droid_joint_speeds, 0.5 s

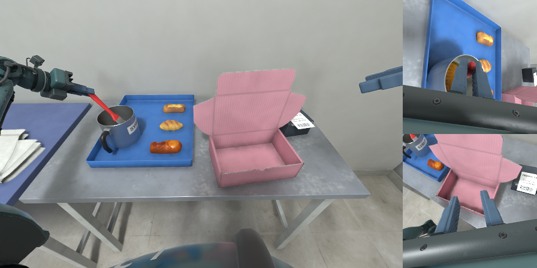R joints 57 43 -10 106 -93 99 -11, 494 -229 375, 43 63 -65, 82 -57 -1, 34. L joints 36 58 0 65 -95 74 -3, 569 544 215, 71 -34 -61, 6 -84 54, 10. Torso joints 416. Base. Camera 110 19 530, 72 17 -68, 23 -97 0

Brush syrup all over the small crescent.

[0.01, 0.00, 0.00, -0.01, 0.00, 0.00, 0.00, 0.69, 0.63, -0.02, -0.25, 0.02, -0.18, 0.30, 0.31, 1.00, -0.002, 0.000, 0.000, 0.000]
